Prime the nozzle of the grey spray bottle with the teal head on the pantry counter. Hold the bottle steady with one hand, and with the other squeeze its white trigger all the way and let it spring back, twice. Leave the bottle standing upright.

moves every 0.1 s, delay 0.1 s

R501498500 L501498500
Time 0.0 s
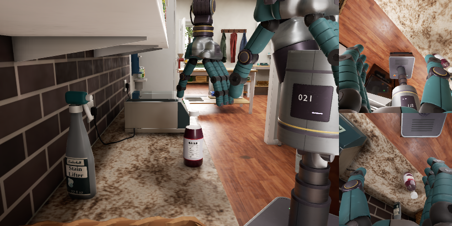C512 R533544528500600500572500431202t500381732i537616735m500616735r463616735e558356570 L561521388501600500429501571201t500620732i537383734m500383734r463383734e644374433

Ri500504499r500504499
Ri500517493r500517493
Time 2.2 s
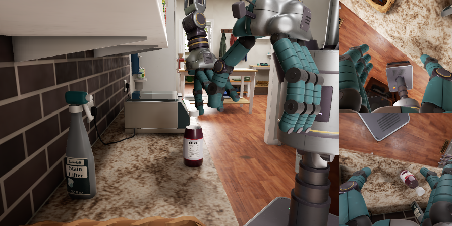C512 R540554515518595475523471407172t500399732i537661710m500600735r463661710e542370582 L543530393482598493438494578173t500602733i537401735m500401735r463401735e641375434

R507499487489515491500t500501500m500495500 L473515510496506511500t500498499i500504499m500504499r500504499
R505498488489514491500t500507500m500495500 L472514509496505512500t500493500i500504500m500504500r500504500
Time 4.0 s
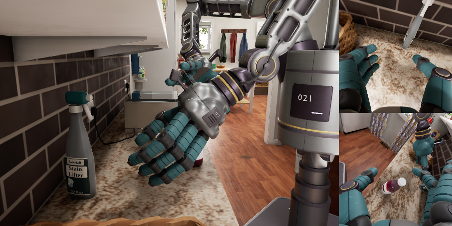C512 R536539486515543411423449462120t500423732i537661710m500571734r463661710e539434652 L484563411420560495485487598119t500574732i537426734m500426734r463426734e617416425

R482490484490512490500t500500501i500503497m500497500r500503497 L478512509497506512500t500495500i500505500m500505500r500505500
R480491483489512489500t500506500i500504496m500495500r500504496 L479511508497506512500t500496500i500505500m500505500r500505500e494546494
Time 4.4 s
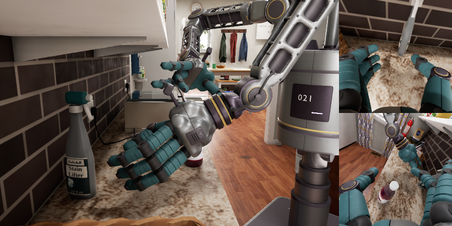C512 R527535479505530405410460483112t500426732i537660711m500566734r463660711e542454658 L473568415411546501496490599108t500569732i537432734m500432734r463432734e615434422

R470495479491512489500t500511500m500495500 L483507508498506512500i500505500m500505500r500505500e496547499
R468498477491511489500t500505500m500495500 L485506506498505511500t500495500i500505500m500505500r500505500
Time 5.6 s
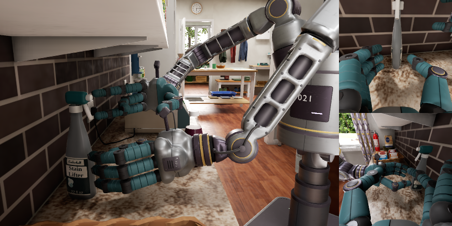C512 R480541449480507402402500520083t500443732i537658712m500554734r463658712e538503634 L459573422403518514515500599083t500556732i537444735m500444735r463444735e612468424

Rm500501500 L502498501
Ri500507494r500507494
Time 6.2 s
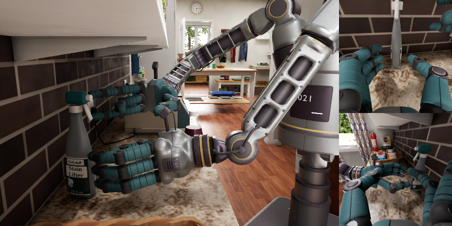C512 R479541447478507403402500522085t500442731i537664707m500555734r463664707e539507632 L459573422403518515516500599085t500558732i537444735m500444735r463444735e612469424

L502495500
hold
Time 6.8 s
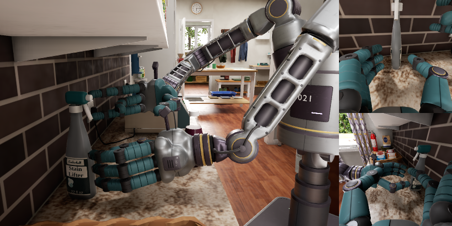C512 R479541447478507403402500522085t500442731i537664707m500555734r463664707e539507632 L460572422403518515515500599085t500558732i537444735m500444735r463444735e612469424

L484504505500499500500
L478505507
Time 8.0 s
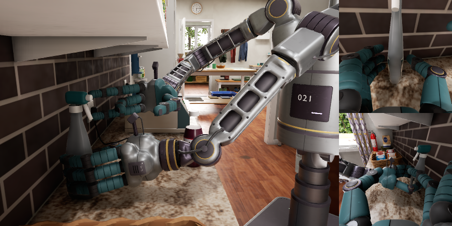C512 R478541447478507403403500522085t500442731i537664707m500555734r463664707e539507632 L439577426403517515515500599073t500552732i537451735m500451735r463451735e603489442

Lt500495500i500505500m500505500r500505500
Lt500495500i500505500m500505500r500505500
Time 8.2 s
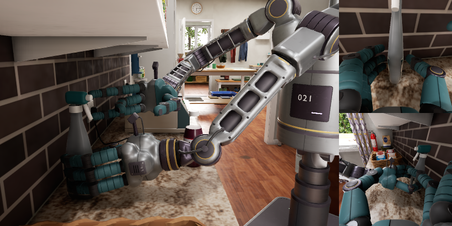C512 R479541447478507403402500522085t500442731i537664707m500555734r463664707e539507632 L439577426403518514514500599067t500550732i537454735m500454735r463454735e603488442

Lt500495500i500505500m500505500r500505500
Lt500495500i500505500m500505500r500505500
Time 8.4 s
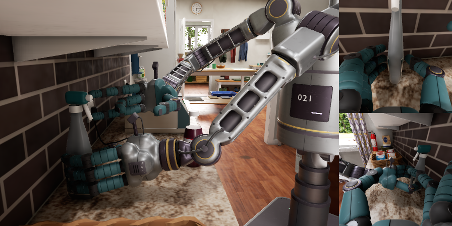C512 R478541448478507403402500522085t500442731i537664707m500555734r463664707e539507632 L439577426403518514514500599062t500547732i537457735m500457735r463457735e603488442

L502497500t500495500i500505500m500505500r500505500
Lt500495500i500505500m500505500r500505500
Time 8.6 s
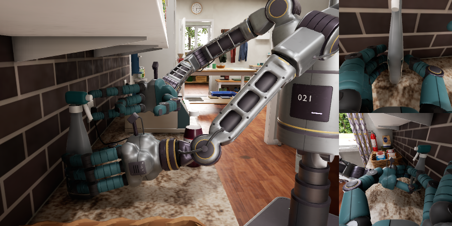C512 R478541447478507403402500522085t500442731i537664707m500555734r463664707e539507632 L439577426403518514514500599056t500544732i537460735m500460735r463460735e603488442

L502497501t500495500i500505500m500505500r500505500
Lt500496500i500505500m500505500r500505500
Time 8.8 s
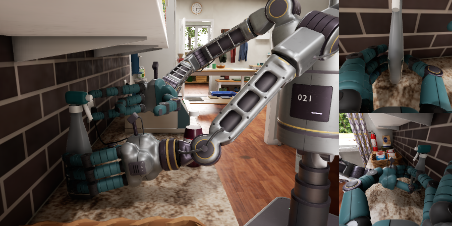C512 R479541447478507403402500522085t500442731i537664707m500555734r463664707e539507632 L439577426403518514514500599050t500541732i537463735m500463735r463463735e603488442

Lt500501500i500505500m500505500r500501500
Li500505500m500501500
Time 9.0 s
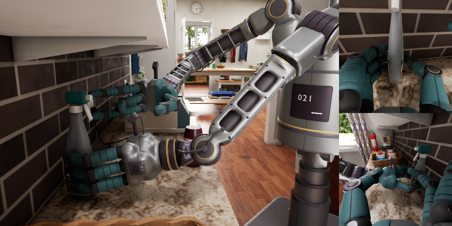C512 R479541447478507403402500522085t500442731i537664707m500555734r463664707e539507632 L439577426403518514514500599047t500540732i537466735m500465735r463464735e603488442

Li500505500m500499500
L503497500i500505500
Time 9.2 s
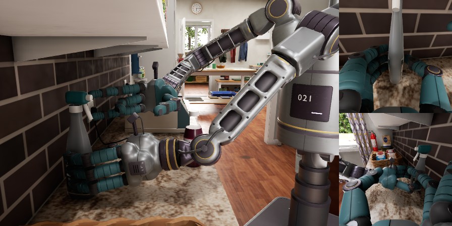C512 R479541447478507403402500522085t500442731i537664707m500555734r463664707e539507632 L438577426403518514514500599048t500542732i537468735m500465735r463464735e603488442

Li500501500m500501500r500501500
Lt500494499i500502499m500504499r500503499
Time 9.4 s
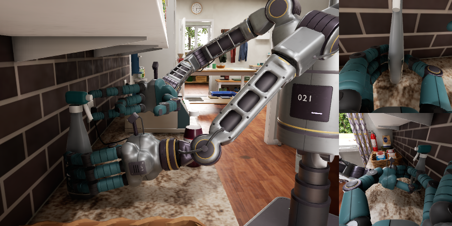C512 R479541447478507403402500522085t500442731i537664707m500555734r463664707e539507632 L439577426403518514514500599049t500542732i537470735m500464735r463464735e603488442

Lt500488497i500504498m500507498r500506498
Lt500485496i500507498m500508498r500508498
hold
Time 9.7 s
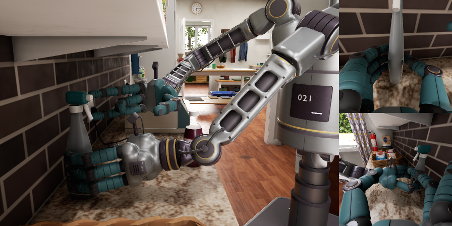C512 R479541447478507403402500522085t500442731i537664707m500555734r463664707e539507632 L439577426403518514514500599046t500541732i537470735m500466734r463465734e603488442

L503495500i500507498m500508498
L504492500
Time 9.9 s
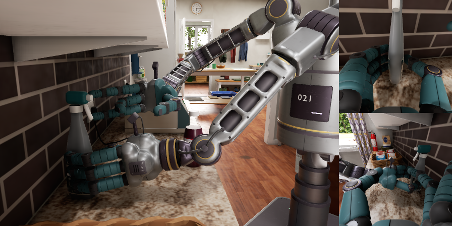C512 R479541447478507403402500522085t500442731i537664707m500555734r463664707e539507632 L439577426403518514514500599045t500540731i537470734m500467734r463466734e603488442

L508489500
L515488500
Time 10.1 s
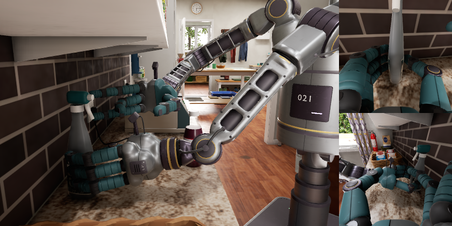C512 R478542447478507403402500522085t500442731i537664707m500555734r463664707e539507632 L439577426403518514514500599045t500540732i537471734m500467734r463466734e603486441

L525491500
L535492500
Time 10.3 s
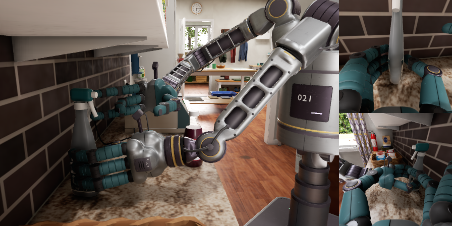C512 R478541447478507403402500522085t500442731i537664707m500555734r463664707e539507632 L443575426402518513513500599045t500540732i537471734m500467734r463466734e604482437

L542493501
L545495501
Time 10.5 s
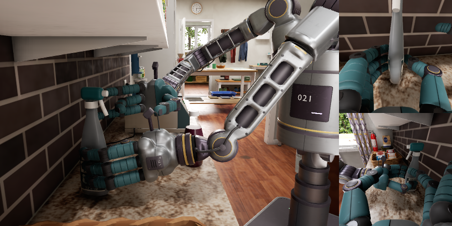C512 R479542447478507403402500522085t500442731i537664707m500555734r463664707e539507632 L451574426402518512512500599045t500540732i537471734m500467734r463466734e607475431

L542497501
L536499500
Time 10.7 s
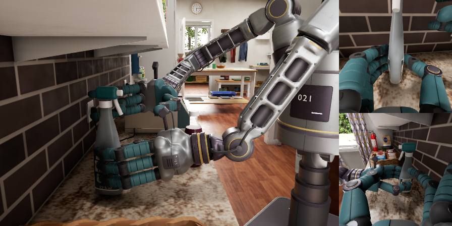C512 R479541447478507403402500522085t500442731i537664707m500555734r463664707e539507632 L461574426402518512512500599045t500540732i537471734m500467734r463466734e611469425

L528501500
L518503501
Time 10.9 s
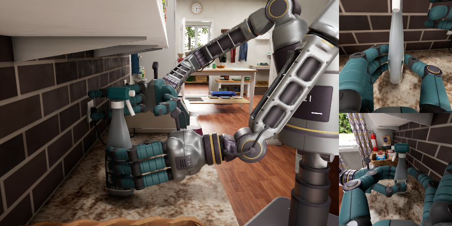C512 R479541447478507403402500522085t500442731i537664707m500555734r463664707e539507632 L468575426402518512513500599045t500540732i537471734m500467734r463466734e615466421

L510503501
L505503500
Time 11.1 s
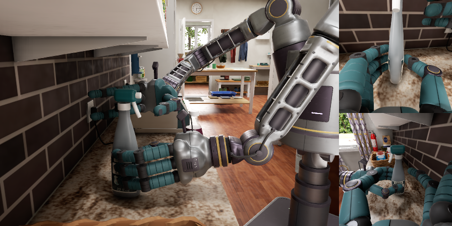C512 R479542447478507403402500522085t500442731i537664707m500555734r463664707e539507632 L471576427403518513514500599045t500540732i537471734m500467734r463466734e616466419

L502501500
hold
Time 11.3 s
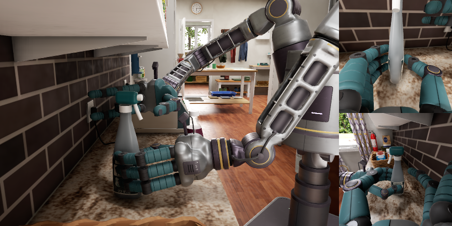C512 R479542447478507403402500522085t500442731i537664707m500555734r463664707e539507632 L471577426403517514514500599045t500540732i537471734m500467734r463466734e617467419

L502498501
hold
hold
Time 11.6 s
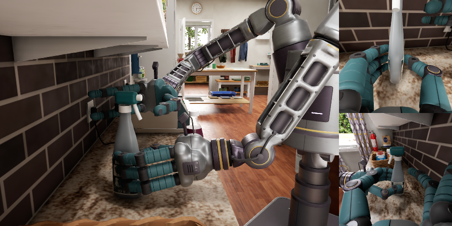C512 R479541447478507403402500522085t500442731i537664707m500555734r463664707e539507632 L471577426403517514514500599045t500540732i537471734m500467734r463466734e617467419

R500498491
R498498483500499500500
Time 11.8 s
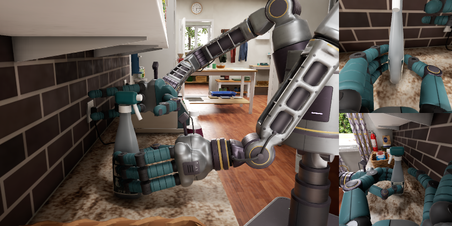C512 R478542447478507403403500522085t500442731i537664707m500555734r463664707e539507632 L471577426403518514514500599045t500540732i537471734m500467734r463466734e617467419

R497499476
R496499475
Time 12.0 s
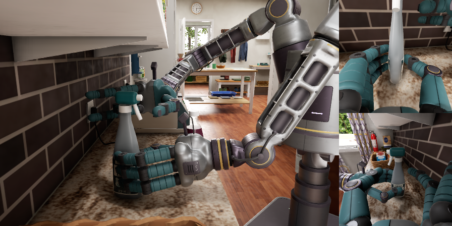C512 R478541442479507402402500521085t500442731i537664707m500555734r463664706e537507629 L471577426403518514514500599045t500540732i537471734m500467734r463466734e617467419

R496499476
R496499478
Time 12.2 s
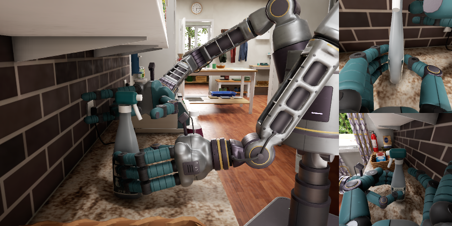C512 R476542437479507402402500521085t500442731i537664707m500555734r463664706e534508624 L471577426403518514514500599045t500540732i537471734m500467734r463466734e617467419

R498499480
R498499483
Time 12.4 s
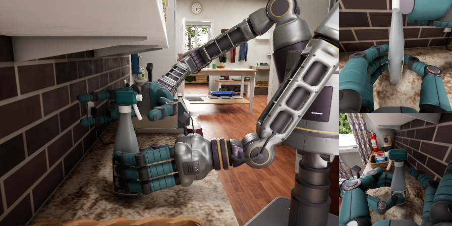C512 R475542432480507402402500521085t500442731i537664707m500555734r463664706e533509619 L471577426403518514514500599045t500540732i537471734m500467734r463466734e617467419

R499499488t500503500i500499501m500495499r500499501
R500498492t500501500i500499500m500499500r500499500
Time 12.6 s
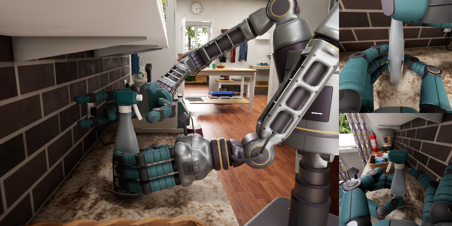C512 R474542429479507402402500521085t500442731i537664707m500555734r463664706e532510616 L471577426403518514514500599045t500540732i537471734m500467734r463466734e617467419

Rt500503500i500499501m500495500r500499501
Rt500501500i500502498m500501500r500502498
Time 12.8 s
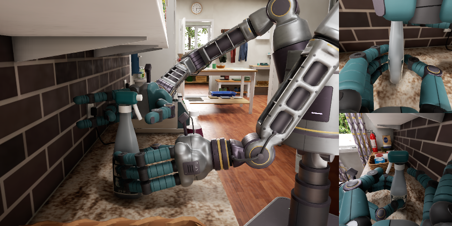C512 R474542427479507402402500521082t500443732i537662709m500553734r463662709e531511614 L471577426403518514514500599045t500540732i537471734m500467734r463466734e617467419

Rm500501500
R501498500i500503497r500503497
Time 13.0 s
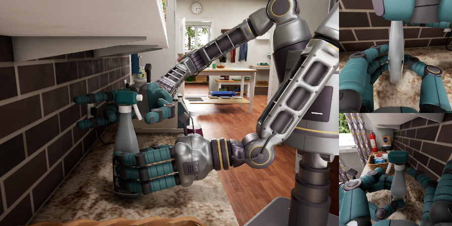C512 R474542427479507403402500521080t500444732i537662709m500552734r463662709e532511614 L471577426403518514514500599045t500540732i537471734m500467734r463466734e617467419

Rt500502500m500498500
Ri500501498m500496500r500501499
R502498501t500509499i500499501m500486498r500499501
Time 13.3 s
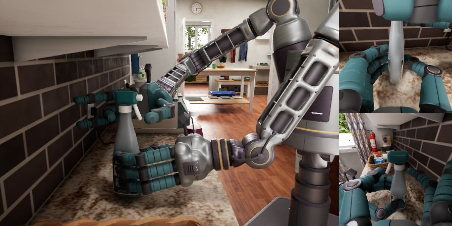C512 R474542427479507403402500521081t500444732i537661709m500553734r463661709e532511614 L471577426403518514514500599045t500540732i537471734m500467734r463466734e617467419

Rt500501500i500504496m500498500r500503497
Rt500508499i500503498m500490498r500501499
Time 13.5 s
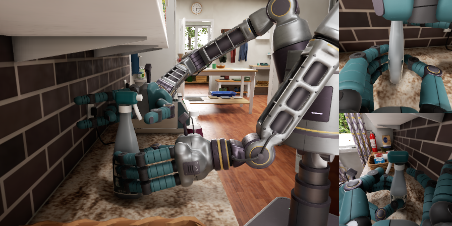C512 R474542427479507403402500521074t500446731i537658712m500549734r463660710e532511614 L471577426403518514514500599045t500540732i537471734m500467734r463466734e617467419

Rt500501501i500505495m500502502r500504496
Rt500501500i500504496m500498500r500504496
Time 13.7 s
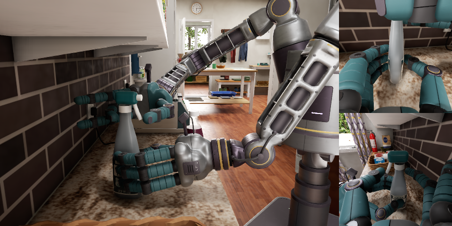C512 R474543428479507403402500521068t500449731i537660711m500545733r463660711e532511614 L471577426403518514514500599045t500540732i537471734m500467734r463466734e617467419

Rt500504500i500498501m500495500r500501499
R501498501t500511498i500490508m500483496r500497502
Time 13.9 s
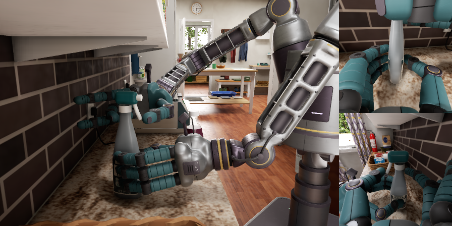C512 R474542427479507403402500521066t500450732i537662708m500545734r463659711e532511614 L471577426403518514514500599045t500540732i537471734m500467734r463466734e617467419

Rt500517497m500476494r500493506
Rt500512497i500490508m500484496r500489508
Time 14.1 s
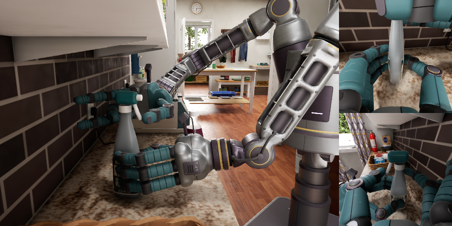C512 R474542428479507403402500521059t500452731i537659711m500540733r463656713e532511614 L471577426403518514514500599045t500540732i537471734m500467734r463466734e617467419

Rt500508499i500490507m500490498r500488508
R502498500t500504499i500489507m500494499r500491506
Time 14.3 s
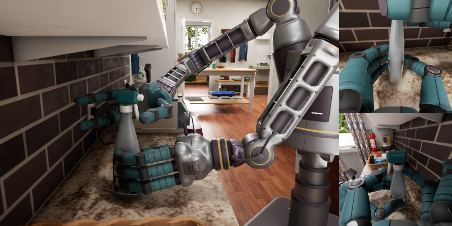C512 R474543428479507403402500521049t500458731i537653716m500535733r463650719e532511614 L471577426403517514514500599045t500540732i537471734m500467734r463466734e617467419

R501498500t500505500i500489507m500492499r500492505
R500498501t500511497i500489507m500482495
